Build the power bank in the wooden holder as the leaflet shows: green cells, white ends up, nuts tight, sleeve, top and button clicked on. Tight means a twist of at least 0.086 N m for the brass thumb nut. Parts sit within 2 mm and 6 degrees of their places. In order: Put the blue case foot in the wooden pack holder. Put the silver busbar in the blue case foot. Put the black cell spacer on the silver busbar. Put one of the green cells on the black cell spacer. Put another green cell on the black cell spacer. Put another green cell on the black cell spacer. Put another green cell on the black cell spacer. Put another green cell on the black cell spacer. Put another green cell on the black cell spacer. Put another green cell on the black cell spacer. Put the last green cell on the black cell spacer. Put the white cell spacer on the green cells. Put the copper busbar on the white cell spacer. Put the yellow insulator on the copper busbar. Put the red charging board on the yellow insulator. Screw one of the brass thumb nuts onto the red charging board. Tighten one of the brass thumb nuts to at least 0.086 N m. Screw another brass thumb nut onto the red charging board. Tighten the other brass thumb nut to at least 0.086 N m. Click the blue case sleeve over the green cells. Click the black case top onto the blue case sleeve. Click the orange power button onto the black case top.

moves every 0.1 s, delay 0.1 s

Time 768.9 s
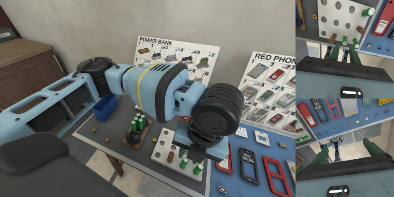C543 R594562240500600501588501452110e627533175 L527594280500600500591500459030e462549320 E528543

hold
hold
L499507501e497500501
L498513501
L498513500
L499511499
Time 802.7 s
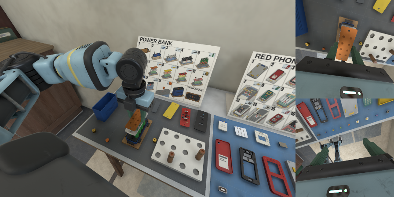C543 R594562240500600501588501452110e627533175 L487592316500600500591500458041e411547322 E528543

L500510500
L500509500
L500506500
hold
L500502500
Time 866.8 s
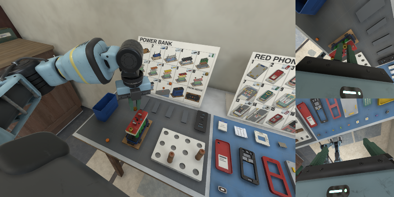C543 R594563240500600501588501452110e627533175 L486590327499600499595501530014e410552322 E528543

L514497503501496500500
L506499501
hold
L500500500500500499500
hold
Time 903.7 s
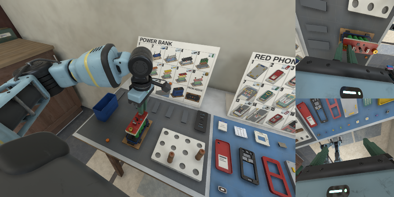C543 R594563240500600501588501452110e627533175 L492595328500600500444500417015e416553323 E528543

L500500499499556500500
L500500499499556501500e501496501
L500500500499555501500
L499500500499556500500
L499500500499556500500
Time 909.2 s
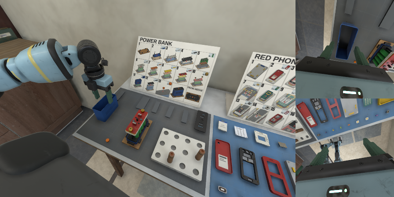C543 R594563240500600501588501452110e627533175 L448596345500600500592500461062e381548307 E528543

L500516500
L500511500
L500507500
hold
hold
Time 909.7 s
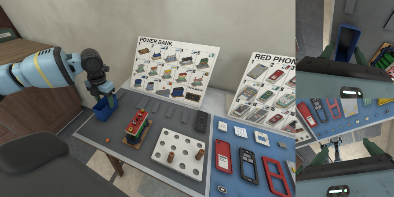C543 R594563240500600501588501452110e627533175 L448603345500600500592500461062e381550306 E528543

L500499500500500500477
hold
L500500500
hold
L501499500
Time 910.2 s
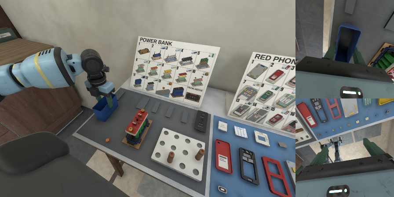C543 R594563240500600501588501452110e627533175 L448603345500600500592500461049e381550306 E528543

L503495498
L506489496
L514482492
L523476488500501500500
L533472484
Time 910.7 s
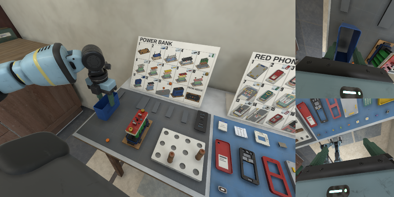C543 R594563240500600501588501452110e627533175 L452598343500600500592500461048e383550308 E528543

L539472480e526492518
L541472478500501500500
L541473478
L541475477
L540477478500501500500
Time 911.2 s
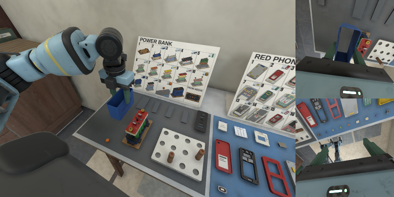C543 R594563240500600501588501452110e627533175 L473583331500600500591500460048e397546317 E528543

L537483480e535491513
L532489483e529485509
L521496488e519488505
L512500493e509492502
L505502497
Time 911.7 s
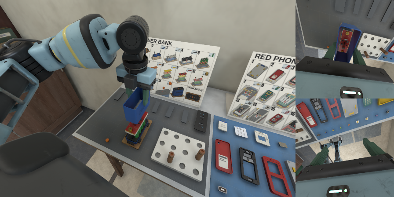C543 R594562240500600501588501452110e627533175 L489576322499600500591500459048e414539323 E528543

hold
L500501500500501500500
hold
hold
L498501498
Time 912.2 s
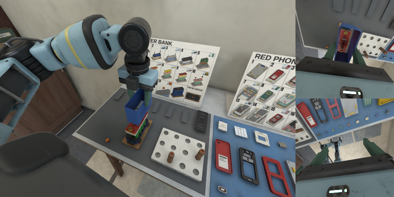C543 R594563240500600501588501452110e627533175 L490576322500600500591500458048e415539323 E528543

L497502494
L495503491
L494503489
L495503491
L497504493500501500500
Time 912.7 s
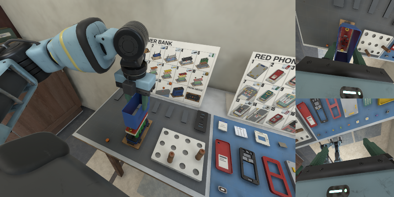C543 R594563240500600501588501452110e627533175 L487578318500600500591500458048e413540323 E528543

L499505496
L499506499
L500509500
L500511500
L500512500
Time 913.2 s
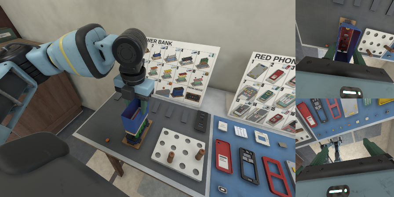C543 R594563240500600501588501452110e627533175 L487582316500600500590500457048e412541322 E528543

L500512500
L500510500
L500506500
hold
hold
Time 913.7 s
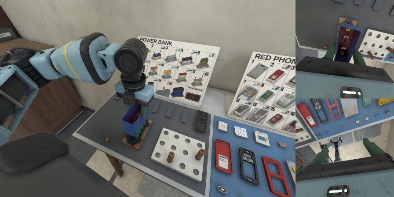C543 R594563240500600501588501452110e627533175 L487586316500600500590500457048e411544322 E528543

L500500500
hold
L500502500
L500509500
L499516500
L499520500
L500520500e498506499
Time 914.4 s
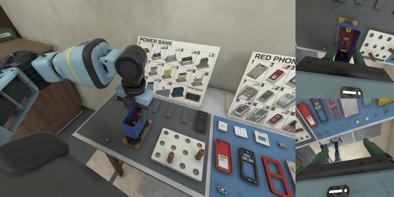C543 R594563240500600501588501452110e627533175 L487591316500600500590500457048e411546322 E528543

L500518499e499504499
L500514499
L500511500
L500506500
hold
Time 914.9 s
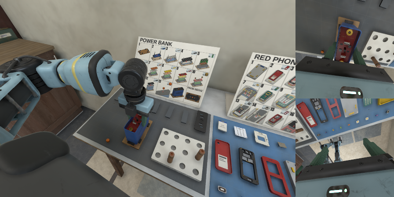C543 R594563241500600501588501452110e627533175 L487599317500600500590500457049e410550322 E528543

hold
L500503499
L500501499
L500499499
L500498499
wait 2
L500498499500500500515
L500498499500500500510
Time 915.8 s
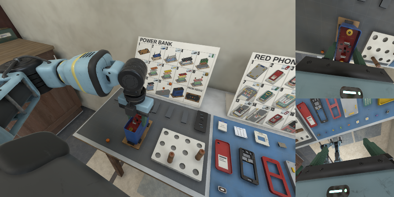C543 R594563241500600501588501452110e627533175 L487599317500600500590500457048e410550322 E528543

hold
hold
L500493501
L500481501
L503469501
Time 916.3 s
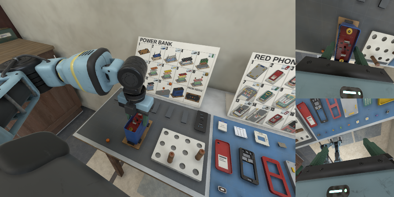C543 R594563241500600501588501452110e627533175 L487596316500600500590500457058e410549322 E528543

L509462501
L522470504
L538492507e539492508
L548510509
L551517509
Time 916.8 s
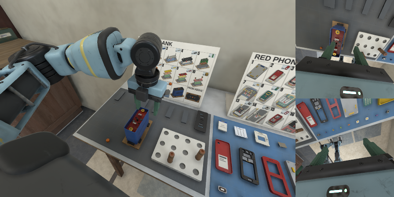C543 R594563240500600501588501452110e627533175 L499584318500600500590500457058e421542324 E528543

L551519509
L549520509
L549520509501501499500
L550521509e549507492
L551520509e549505489
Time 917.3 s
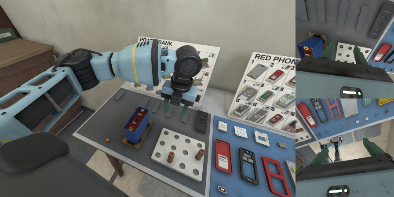C543 R594563240500600501588501452110e627533175 L526594323500600499590500457058e447546324 E528543

L550519509e550506485
L549520510501500500500e551508480
L549519510e552506475
L543518508
L534512507502501499500
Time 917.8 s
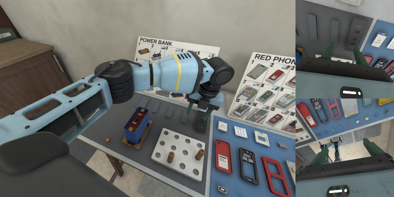C543 R594563240500600501588501452110e627533175 L553604327499600499590500457058e475549314 E528543

L521507505
L508504502
hold
hold
hold
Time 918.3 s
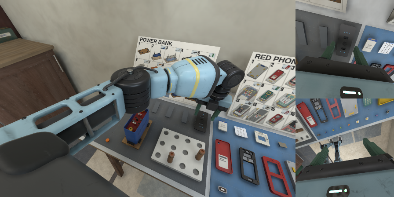C543 R594563240500600501588501452110e627533175 L560607328500600500590500456058e487551307 E528543

L500510500500499500500
L499518500
L499516499
L499509500
L499506500
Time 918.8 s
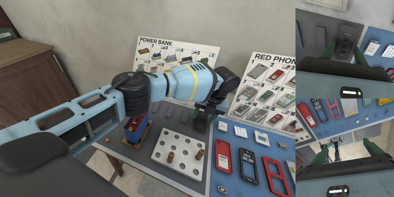C543 R594563240500600501588501452110e627533175 L560612328500600500590500457058e486554306 E528543

L500505500
hold
hold
L500500500500500500481
hold
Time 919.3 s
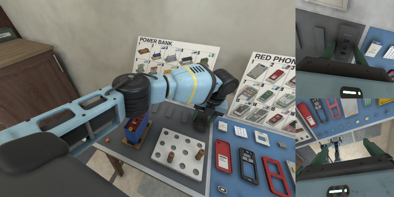C543 R594563240500600501588501452110e627533175 L560614328500600500590500457058e486555306 E528543

hold
hold
L500499500
L500493500
L499485500
L494475500
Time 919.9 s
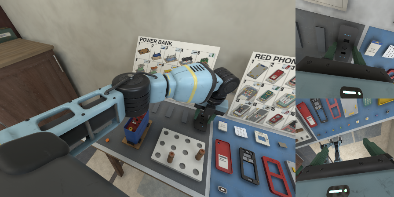C543 R594563240500600501588501452110e627533175 L560612328500600500590500457049e486554306 E528543

L488468499e484482514
L476466498
L465470496
L455477496499499500500
L449486495
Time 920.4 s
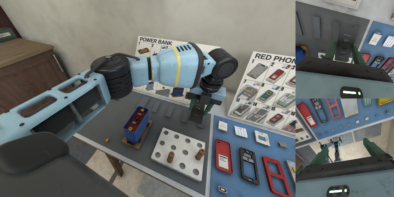C543 R594562240500600501588501452110e627533175 L548595327500600501590500457049e474546315 E528543

L446491494e446497518
L445493494e446497514
L445494494e446499510
L445495494498500501500e447501506
L446493495e447498502
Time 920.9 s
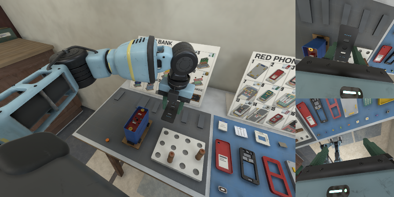C543 R594562240500600501588501452110e627533175 L518591325501600501590500457049e444545325 E528543

L446494495
L451495495
L459496496
L471497497
L483498498
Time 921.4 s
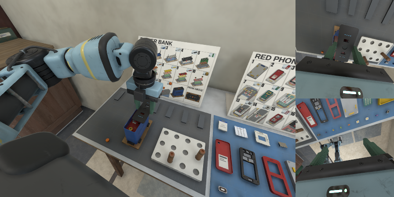C543 R594562240500600501588501452110e627533175 L493588323500600500590500457049e418544324 E528543

L492499500
hold
hold
hold
L499501497
L497502493
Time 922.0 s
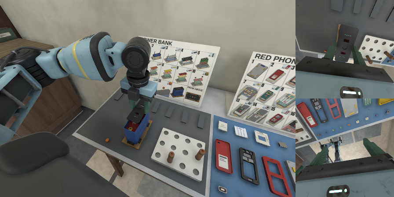C543 R594562240500600501588501452110e627533175 L490587322500600500590500457049e414544323 E528543

L495503490
L495504488
L496505489
L497505493
L498505496
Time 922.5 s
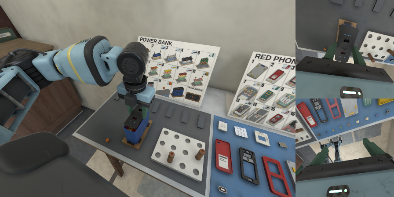C543 R594562240500600501588501452110e627533175 L488589317500600500590500457049e412545322 E528543

L499506499
L500506500
L500506500
L500505500
L500505500
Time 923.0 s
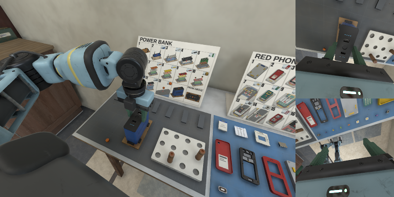C543 R594562240500600501588501452110e627533175 L487592317500600500590500457049e411547322 E528543

L500505500
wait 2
L500503500
L500501500
L500500500
L500499500
L500498500
hold
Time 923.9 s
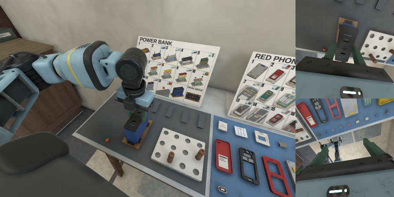C543 R594562240500600501588501452110e627533175 L487592316500600501590500457049e411547322 E528543

hold
L500499499499500500515
L500499499499500500509
hold
hold
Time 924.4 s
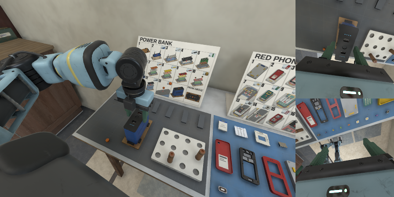C543 R594562240500600501588501452110e627533175 L487592316500600500590500457058e411547322 E528543

L500494500e500493500
L500484500
L491481497500500500467
L474488491
L461498487
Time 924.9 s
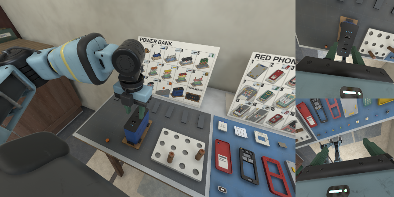C543 R594563240500600501588501452110e627533175 L484586315500600500590500457037e409544322 E528543

L457507485500499500500
L459516485
L461523486
L466529488
L474535490
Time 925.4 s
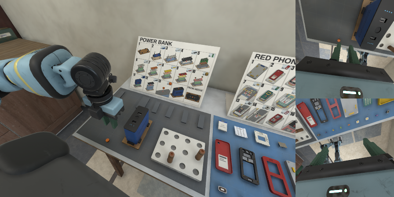C543 R594563240500600501588501452110e627533175 L462594308500600500591500458025e387546311 E528543

L484535493
L492528497
L497518499
hold
L500501500
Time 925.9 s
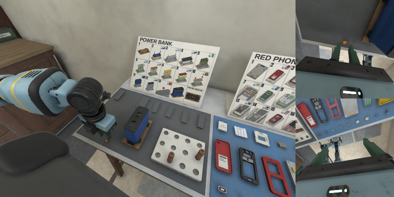C543 R594563240500600501588501452110e627533175 L456608306500600500591500458025e379551304 E528543

hold
hold
L500508501
L500515501
L500515500
L500510500
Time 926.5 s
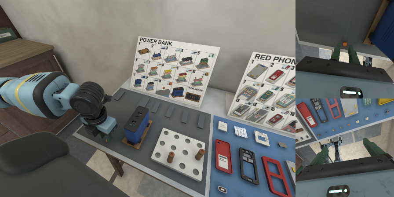C543 R594563240500600501588501452110e627533175 L456612306500600500591500458025e379552304 E528543

L500506500
L500504500
hold
L500501500
L500500500500500500483
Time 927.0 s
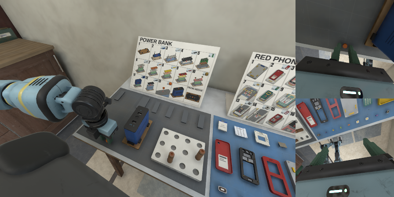C543 R594563240500600501588501452110e627533175 L456615306500600500591500458025e379553304 E528543

hold
hold
hold
L500500500
L500495500
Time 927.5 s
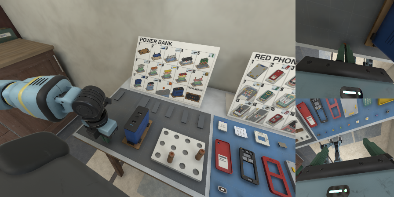C543 R594563240500600501588501452110e627533175 L456615306500600500591500458005e379553304 E528543

L501488500e499493501
L502477501e501490502
L504468502e504488504
L510462504e509488509
L517461506
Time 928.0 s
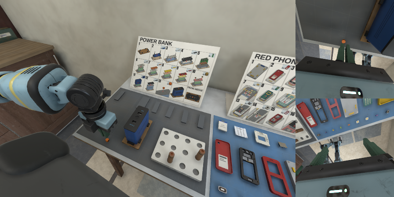C543 R594563240500600501588501452110e627533175 L457603306500600500591500458005e380549305 E528543

L526465509
L533472512
L539480514
L541488515500499500500
L538494513
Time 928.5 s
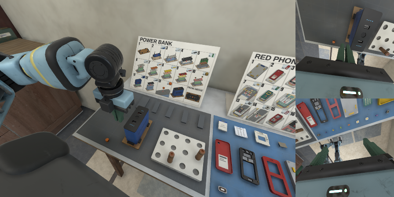C543 R594563240500600501588501452110e627533175 L474587312500600500591500458005e396544316 E528543

L533497511
L522499508
L513500505
L506500502
hold
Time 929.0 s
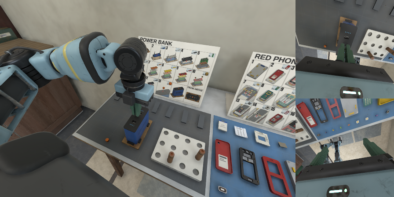C543 R594563240500600501588501452110e627533175 L487586316500600499591500459005e411544322 E528543

hold
L489499496500500500519
L477499492
L465504488
L457510486e457502481
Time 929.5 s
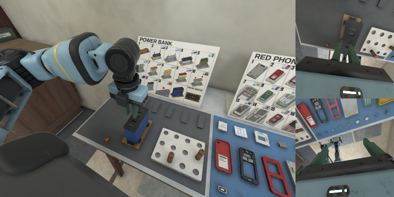C543 R594563240500600501588501452110e627533175 L481586314500600500591500459024e407544321 E528543

L455516485e453502476
L458522485
L465531488
L473537491
L484534494
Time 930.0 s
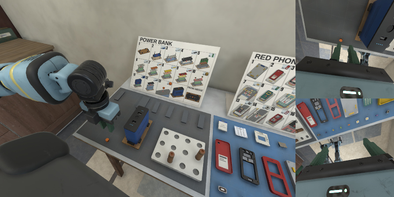C543 R594563240500600501588501452110e627533175 L459599307500600500591500459024e384547308 E528543

L494526497500501500500
L499514499
hold
hold
hold
L499509501
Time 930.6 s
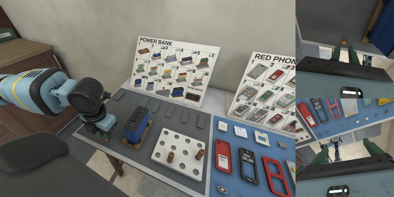C543 R594563240500600501588501452110e627533175 L456608306500600500591500458024e379550305 E528543

L498517502
L498516502
L499511500
L500506499
L500504500
